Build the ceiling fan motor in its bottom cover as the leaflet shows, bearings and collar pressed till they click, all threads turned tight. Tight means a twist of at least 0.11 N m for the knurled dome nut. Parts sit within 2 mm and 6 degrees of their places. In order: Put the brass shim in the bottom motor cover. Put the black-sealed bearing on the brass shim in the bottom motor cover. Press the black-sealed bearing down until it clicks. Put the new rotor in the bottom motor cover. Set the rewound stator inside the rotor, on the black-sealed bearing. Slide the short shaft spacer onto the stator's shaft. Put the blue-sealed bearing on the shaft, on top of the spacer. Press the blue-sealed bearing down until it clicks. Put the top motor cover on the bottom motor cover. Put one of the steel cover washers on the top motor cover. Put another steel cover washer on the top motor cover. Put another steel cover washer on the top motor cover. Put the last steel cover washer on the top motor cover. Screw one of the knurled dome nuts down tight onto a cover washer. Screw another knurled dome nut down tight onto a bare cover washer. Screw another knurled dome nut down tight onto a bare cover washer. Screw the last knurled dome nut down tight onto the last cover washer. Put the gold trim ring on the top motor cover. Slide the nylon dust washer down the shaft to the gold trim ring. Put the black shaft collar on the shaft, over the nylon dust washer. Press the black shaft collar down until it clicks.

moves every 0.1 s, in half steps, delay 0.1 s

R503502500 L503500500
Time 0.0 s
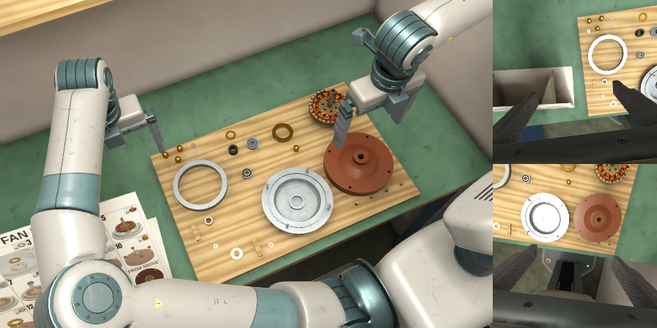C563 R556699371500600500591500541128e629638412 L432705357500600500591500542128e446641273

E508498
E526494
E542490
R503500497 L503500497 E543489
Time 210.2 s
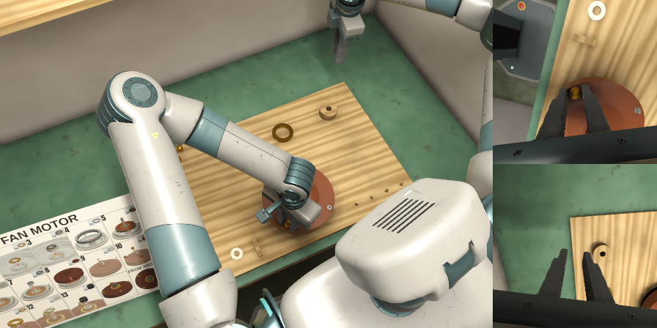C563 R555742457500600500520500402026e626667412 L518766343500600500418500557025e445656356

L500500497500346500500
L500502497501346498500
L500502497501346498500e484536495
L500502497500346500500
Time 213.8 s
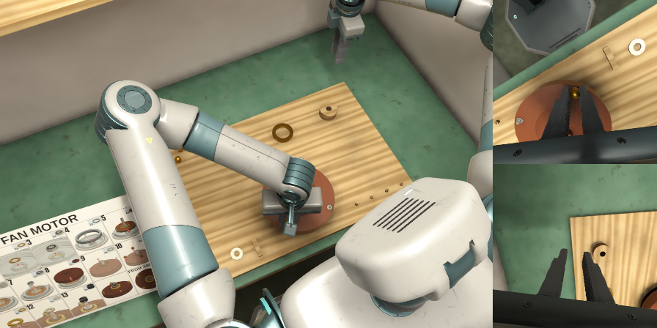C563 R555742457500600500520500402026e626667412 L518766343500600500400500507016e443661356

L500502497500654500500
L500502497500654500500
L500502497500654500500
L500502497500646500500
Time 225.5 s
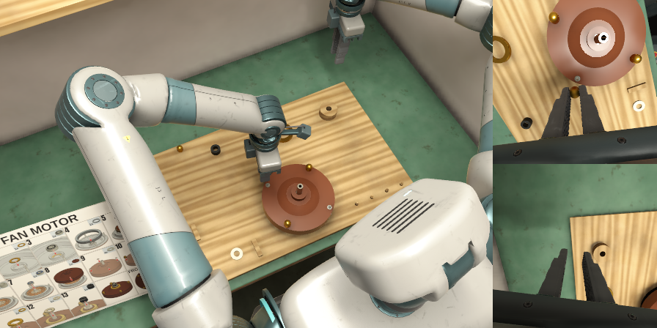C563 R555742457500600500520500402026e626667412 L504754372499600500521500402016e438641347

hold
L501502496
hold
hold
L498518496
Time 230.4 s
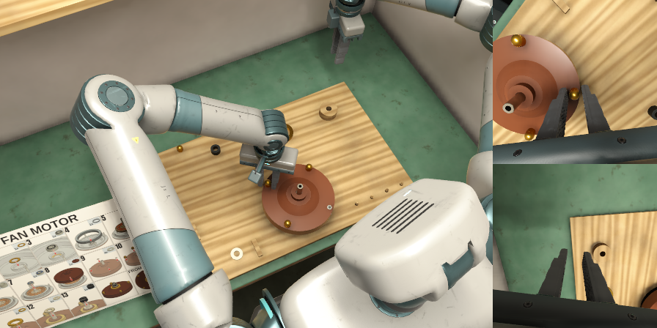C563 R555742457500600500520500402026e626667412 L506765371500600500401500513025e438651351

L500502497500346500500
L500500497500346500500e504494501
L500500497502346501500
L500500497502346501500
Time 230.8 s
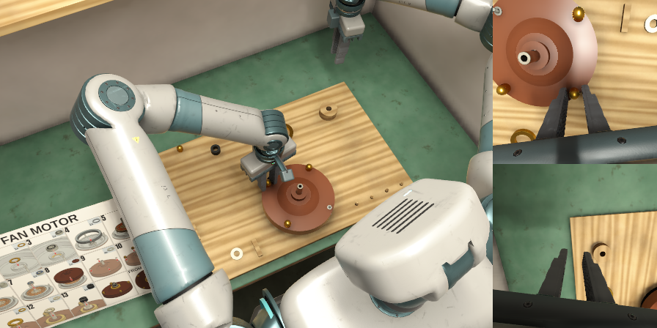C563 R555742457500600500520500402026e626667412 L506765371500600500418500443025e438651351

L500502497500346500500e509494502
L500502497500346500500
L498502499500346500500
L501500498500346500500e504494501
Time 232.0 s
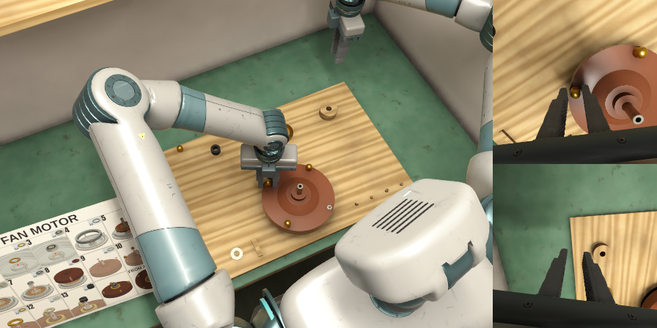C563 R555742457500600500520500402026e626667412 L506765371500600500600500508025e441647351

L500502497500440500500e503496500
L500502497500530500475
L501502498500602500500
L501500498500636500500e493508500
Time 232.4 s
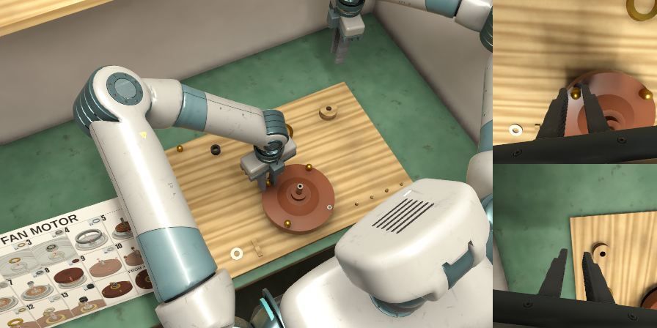C563 R555742457500600500520500402026e626667412 L506765371500600500586500551025e441646351

L500500497500648500500
L498500499500652500500e493506500
L500502497500654500500
L498502499500654500500e493508500
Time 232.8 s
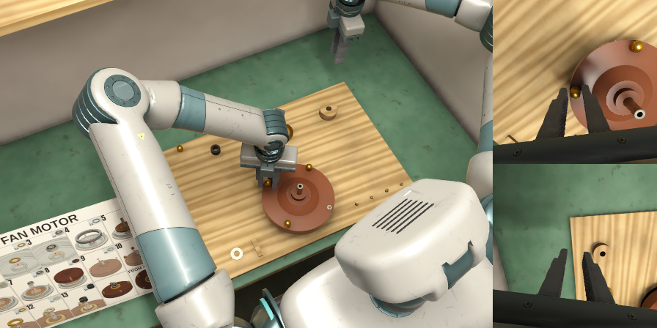C563 R555742457500600500520500402026e626667412 L506765371500600500597500477016e440648351

L498502499500654500500
L500502497500654500500e497506500
L500502497500654500500
L500502497500654500500e497506500
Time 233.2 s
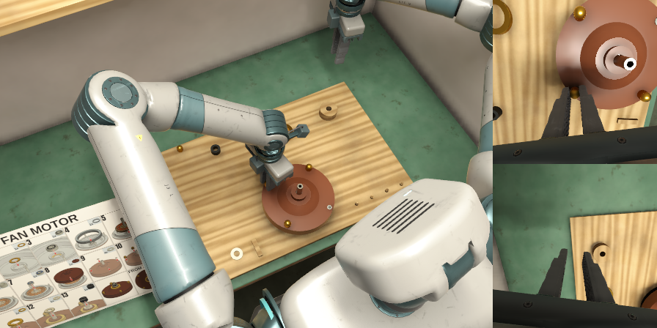C563 R555742457500600500520500402026e626667412 L506765371500600500549500413016e439649351

L500502497500654500500
L500502497500656500500e496506499
L500502497500656500500
L500502497500654500500e496506499
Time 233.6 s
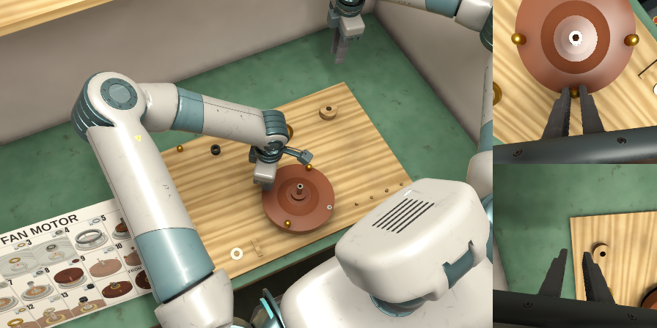C563 R555742457500600500520500402026e626667412 L506765371500600500468500405016e439650351

L500502497500654500500
L498502496500654500500e496504499
L498502496500654500500
L498502496500654500500
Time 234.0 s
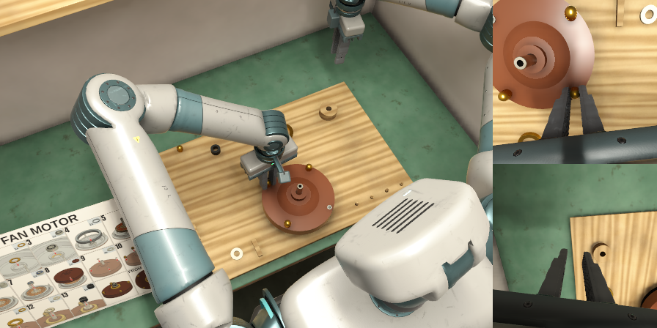C563 R555742457500600500520500402026e627667412 L506765371500600500413500451016e438651351

L498502496499654502500e497506500
L498502496499654502500
L498502496499654502500e502500501
L498502496500646500500
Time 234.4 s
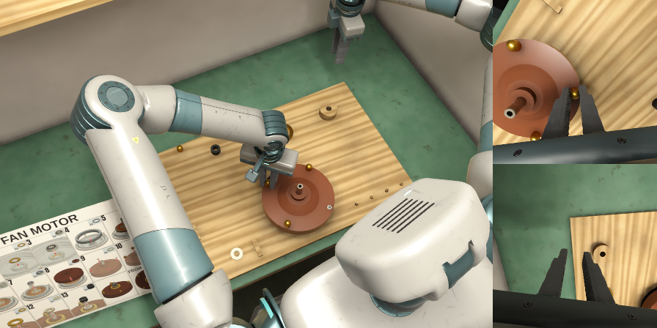C563 R555742457500600500520500402026e627667412 L506765371500600500409500542016e438652351

L498502496500608500500
L498502496500564500500
hold
hold
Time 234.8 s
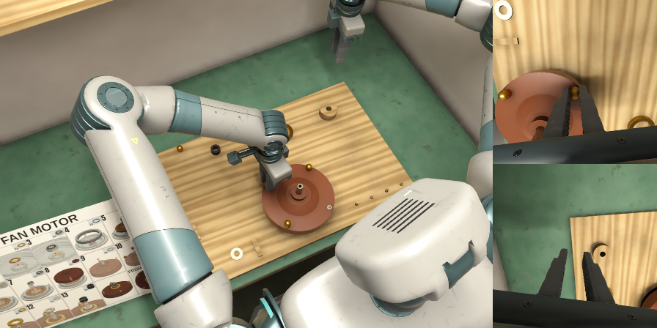C563 R555742457500600500520500402026e627667412 L506765371501600500453500588016e437652351

hold
hold
L497502498499452502510e506496502
L497502498499406502500
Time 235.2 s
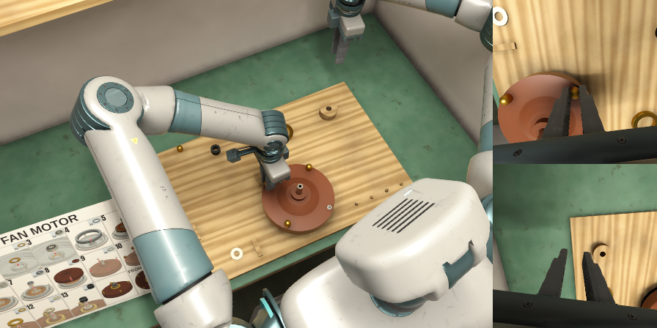C563 R555742457500600500520500402026e626667412 L506765371501600500457500590016e437652351

L497502498500366500500
L500500497502352501500e500496500
L500500497502348501500
L500500497500346500500e509492502
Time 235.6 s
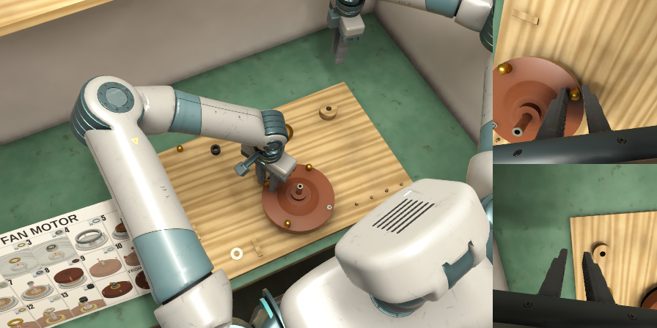C563 R555742457500600500520500402026e626667412 L506765371500600500421500561026e437652351

L500502497500346500500
L498502499500346500500
L500502497500346500500e504496501
L501500498500346500500
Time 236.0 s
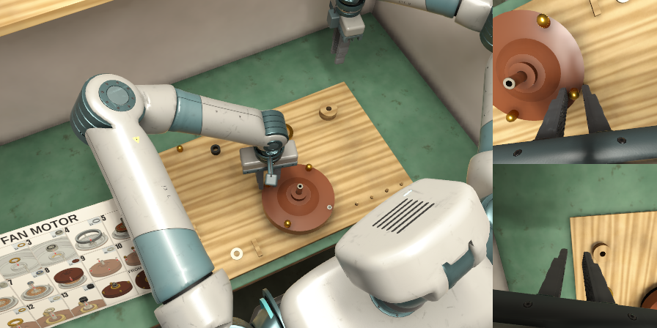C563 R555742457500600500520500402026e626667412 L506765371500600500402500482026e438651351

L501500498502346501500
L501500498502346501500e504494501
L500500497500346500500
L500500497500346500500e503492500
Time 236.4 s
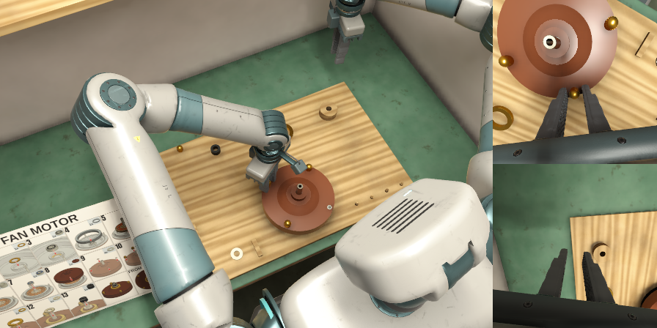C563 R555742457500600500520500402026e626667412 L506765371500600500456500410026e439650351

L500500497500346500500
L500500497500346500500e509490502
L500500497500346500500
L500500497500346500500
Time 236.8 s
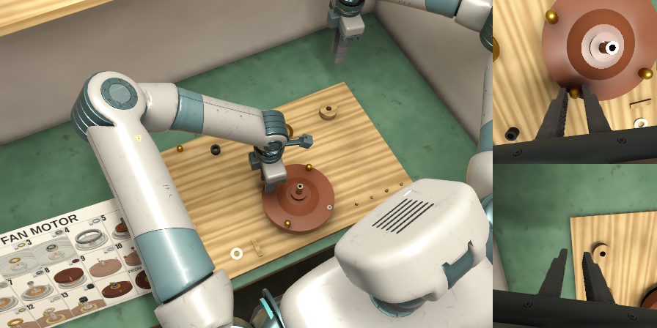C563 R555742457500600500520500402026e626667412 L506765371500600500537500407026e439649351

L500502497500346500500e509492502
L500502497500346500500
L500502497500346500500
L500500497500346500500e507492500
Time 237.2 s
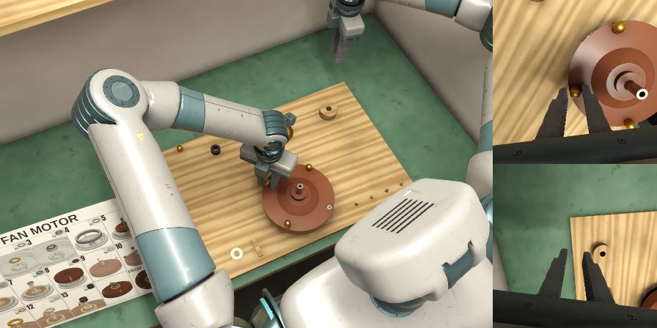C563 R555742457500600500520500402026e626667412 L506765371500600500594500466026e440648351

L498500499500344500500
L498500499500360500500
L500500500500438500500e504496501
L501502498500530500474
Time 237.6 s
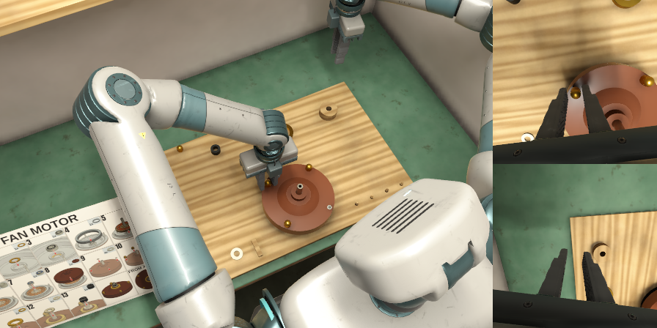C563 R555742457500600500520500402026e626667412 L505765371500600500589500546026e441647351

L500502497500602500500
L500502497500636500500e493508500
L500502497500650500500
L498502496500654500500e497508500
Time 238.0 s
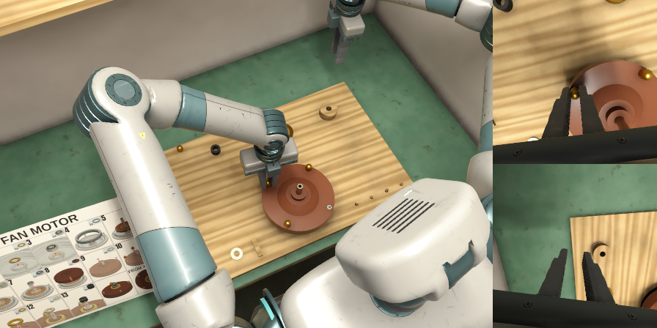C563 R555742457500600500520500402026e626667412 L506765371500600500598500518015e441647351

L498502496500654500500
L498502496500654500500e493508500
L498502496500654500500
L498502496500654500500e497508500
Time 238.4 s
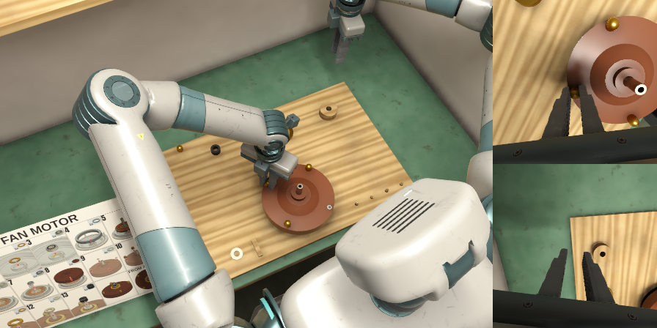C563 R555742457500600500520500402026e627667412 L506765371500600500580500440015e440648351

L498502496500654500500
L498502496500654500500
L497502498500654500500e496508499
L497502498500654500500
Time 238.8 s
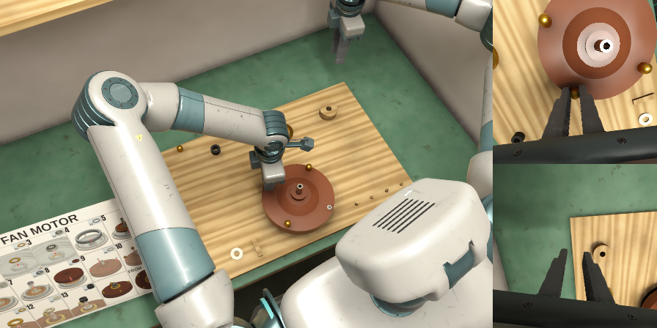C563 R555742457500600500520500402026e627667412 L506765371500600500509500400015e439650351

L497502498500654500500
L497502498500654500500e496508499
L497502498500654500500
L498502499500654500500e500502500
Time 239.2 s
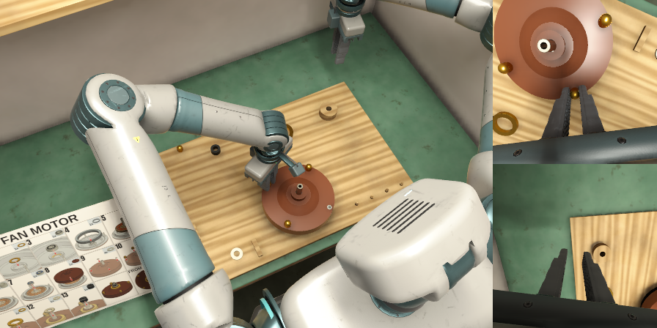C563 R555742457500600500520500402026e626667412 L506765371500600500432500427015e438651351

L498502499500654500500
L498502499500654500500
L498502499500654500500e497506500
L498502499500654500500
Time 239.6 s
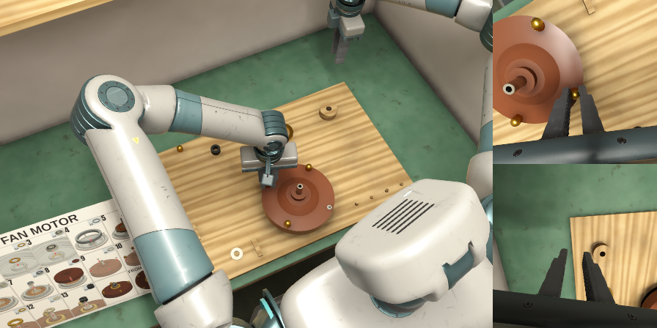C563 R555742457500600500520500402026e626667412 L506765371500600500400500502015e437651351

L498502499500654500500e502502501
L498502499500648500500
L498502499500608500500
L498502499500564500500
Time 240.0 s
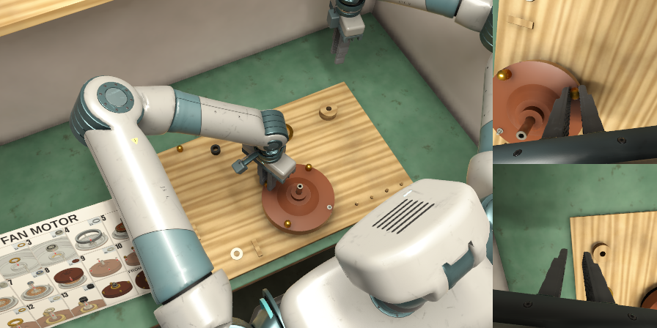C563 R555742457500600500520500402026e626667412 L506765371500600500434500575015e437652351

hold
hold
hold
hold
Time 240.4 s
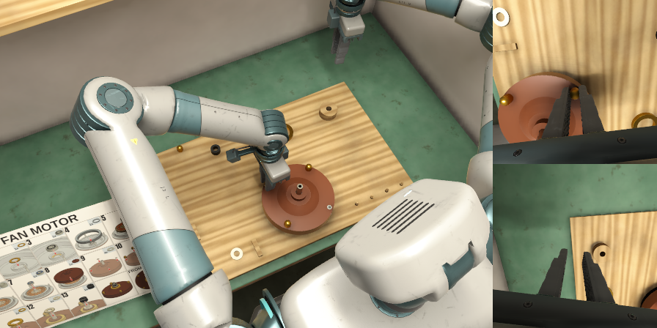C563 R555742457500600500520500402026e626667412 L506765371500600499457501590015e437652351

L500502497502452501510e506494502
L500502497502406501500
L500502497502368501500
L501502498500354500500e502498501
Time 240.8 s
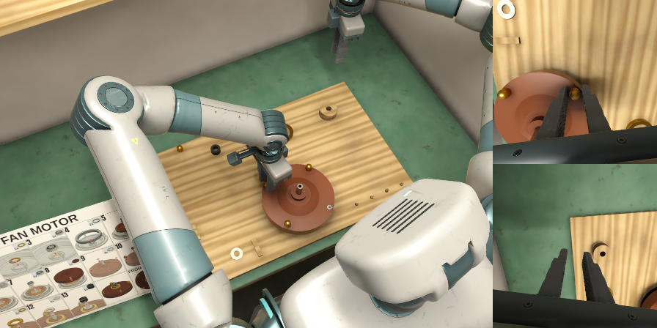C563 R555742457500600500520500402026e626667412 L505765371500600500441500581025e437652351

L500500497500348500500
L500500497500346500500e503494500
L500500497500346500500
L500502497502346501500e504494501
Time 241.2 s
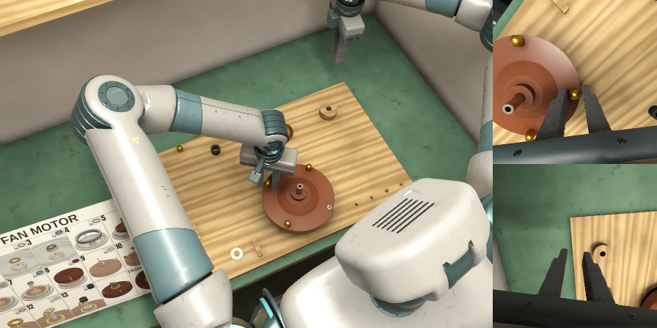C563 R555742457500600500520500402026e626667412 L506765371500600500403500524025e438652351

L500502497502346501500
L500502497502346501500e506494502
L501502498500346500500
L501500498500346500500e504494501
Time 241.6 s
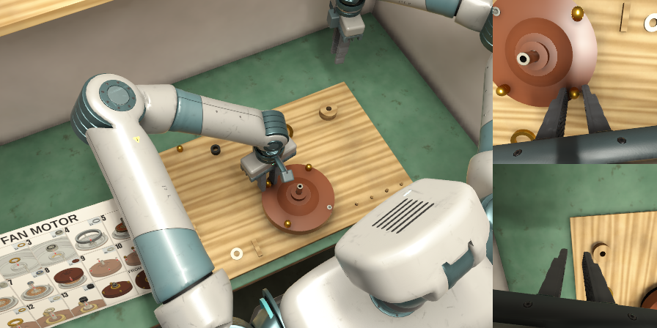C563 R555742457500600500520500402026e626667412 L505765371500600500424500435025e438651351

L501500498500346500500
L500500497500346500500e507490500
L500502497500346500500
L500502497500346500500
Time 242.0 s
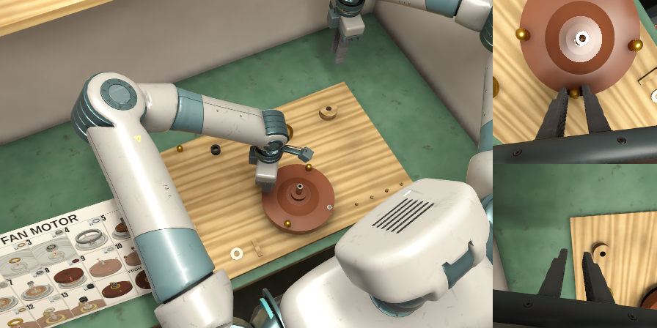C563 R555742457500600500520500402026e626667412 L506765371500600500497500400025e439650351

L500502497500346500500e504494501
L500500497500346500500
L500500497502346501500
L500500497500346500500e507492500
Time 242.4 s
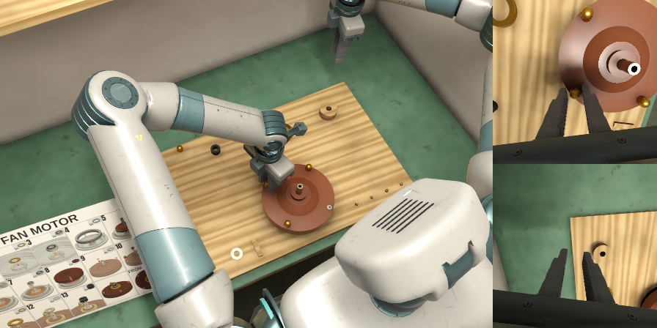C563 R555742457500600500520500402026e626667412 L506765371500600500572500431025e439649351

L500502497500346500500
L498502499500346500500
L500502497500346500500e509494502
L500500497500360500500
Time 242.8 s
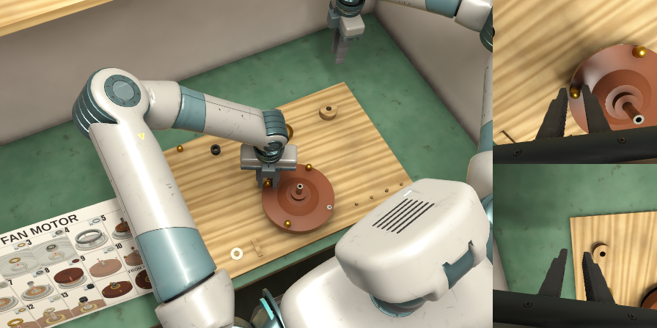C563 R555742457500600500520500402026e626667412 L506765371500600500600500507025e440648351

L500500497500438500500
L501500498500528500475e497502500
L500502500500602500500
L500502500500636500500e494510501
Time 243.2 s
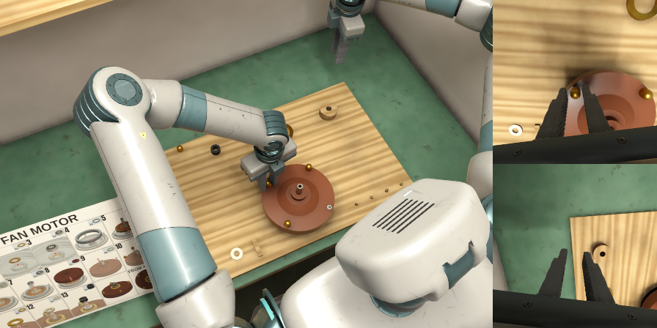C563 R555742457500600500520500402026e626667412 L506765371500600500584500555025e441647352

L498502499500650500500
L498502499500652500500e496506499
L498502499500654500500
L498502499500654500500
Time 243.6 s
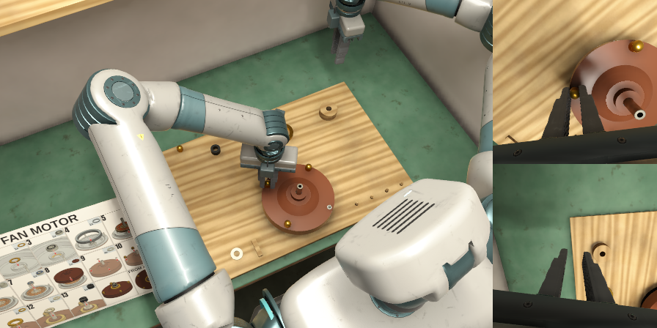C563 R555742457500600500520500402026e626667412 L506765371500600500597500477015e440648351

L498502499500654500500e497508500
L498502499500654500500
L500502497500654500500e496504499
L500502497500654500500
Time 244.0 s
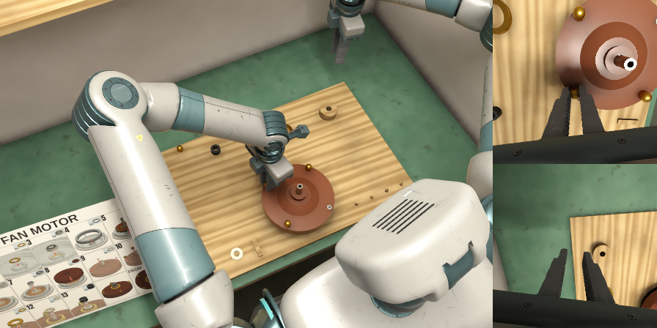C563 R555742457500600500520500402026e626667412 L506765371500600500549500413015e439649351

L500502497500654500500e496506499
L500502497500656500500
L500502497500656500500e497506500
L500502497500654500500
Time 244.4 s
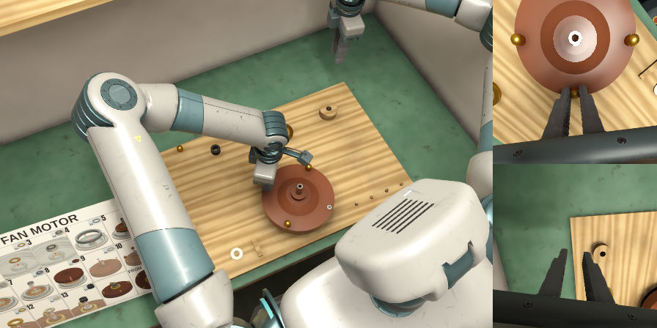C563 R555742457500600500520500402026e626667412 L506765371500600500478500402015e439650351

L500502497500654500500
L500502497500654500500e497506500
L500502497500654500500
L500502497500654500500
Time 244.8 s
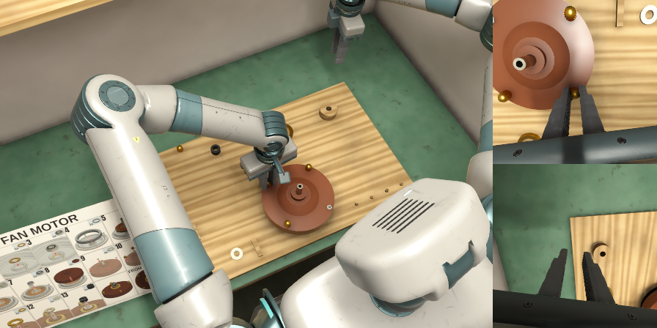C563 R555742457500600500520500402026e626667412 L506766371500600500408500461015e438651351

L500502497500654500500e500504500
L500502497499654502500
L500502497499654502500
L500502497500646500500e500502500
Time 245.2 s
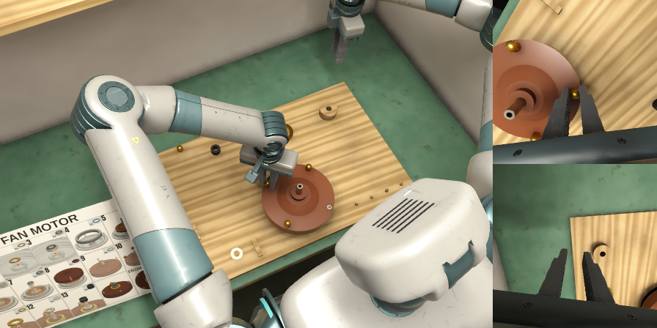C563 R555742457500600500520500402026e626667412 L506766371500600500409500542015e438652351

L500502497500608500500
L500502497500564500500
hold
hold
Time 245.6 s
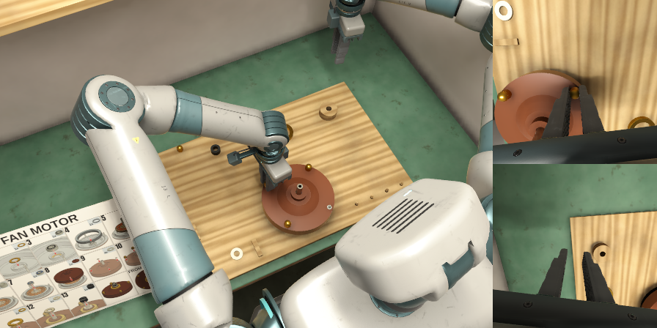C563 R555742457500600500520500402026e626667412 L506766371500600500453500588015e438652351

hold
hold
L498502499500454500510
L498502499500406500500
